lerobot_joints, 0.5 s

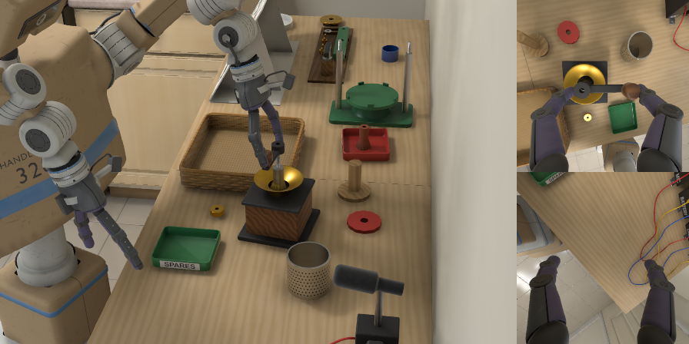R joints 150 22 -120 127 -50 23 -150, 349 -150 200, 27 11 -96, 94 -26 24, 126, tips 0 -74 146, 0 74 147. L joints 141 34 -117 114 -69 19 -86, 425 241 210, 33 -5 -94, 24 -96 13, 90, tips 0 56 146, 0 -50 147. Torso joints 500. Base. Camera 1130 -925 1025, -45 71 -54, 86 52 -3
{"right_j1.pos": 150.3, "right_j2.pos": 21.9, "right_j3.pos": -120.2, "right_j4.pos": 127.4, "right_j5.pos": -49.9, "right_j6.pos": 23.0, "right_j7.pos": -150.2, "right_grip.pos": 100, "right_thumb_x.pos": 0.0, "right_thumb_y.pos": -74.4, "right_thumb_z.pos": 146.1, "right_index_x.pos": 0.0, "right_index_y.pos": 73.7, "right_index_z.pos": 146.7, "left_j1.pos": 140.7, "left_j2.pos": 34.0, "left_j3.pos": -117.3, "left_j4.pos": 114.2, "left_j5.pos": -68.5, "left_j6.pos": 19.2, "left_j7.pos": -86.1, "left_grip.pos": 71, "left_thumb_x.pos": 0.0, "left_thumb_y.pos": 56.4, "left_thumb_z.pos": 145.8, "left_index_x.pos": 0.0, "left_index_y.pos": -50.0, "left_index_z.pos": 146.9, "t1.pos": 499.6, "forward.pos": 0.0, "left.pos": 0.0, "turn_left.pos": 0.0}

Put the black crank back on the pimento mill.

{"right_j1.pos": 150.3, "right_j2.pos": 21.9, "right_j3.pos": -120.2, "right_j4.pos": 127.4, "right_j5.pos": -49.9, "right_j6.pos": 23.0, "right_j7.pos": -150.2, "right_grip.pos": 100, "right_thumb_x.pos": 0.0, "right_thumb_y.pos": -74.4, "right_thumb_z.pos": 146.1, "right_index_x.pos": 0.0, "right_index_y.pos": 73.6, "right_index_z.pos": 146.8, "left_j1.pos": 139.1, "left_j2.pos": 34.5, "left_j3.pos": -117.6, "left_j4.pos": 115.8, "left_j5.pos": -67.7, "left_j6.pos": 16.9, "left_j7.pos": -85.2, "left_grip.pos": 60, "left_thumb_x.pos": 0.0, "left_thumb_y.pos": 35.5, "left_thumb_z.pos": 145.8, "left_index_x.pos": 0.0, "left_index_y.pos": -20.2, "left_index_z.pos": 143.7, "t1.pos": 499.6, "forward.pos": 0.0, "left.pos": 0.0, "turn_left.pos": 0.0}
